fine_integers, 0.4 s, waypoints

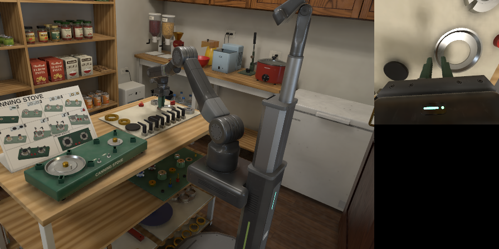R 696 -256 58, 0 0 -100, 11 -99 0, 20. Base. Camera -493 1019 732, 55 -72 -42, -78 -63 7
69603,-25649,5755,-31352,-1769,-20,1991,0,0,0

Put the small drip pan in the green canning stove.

69559,-25324,2663,-31347,-1633,21,1991,3,0,2
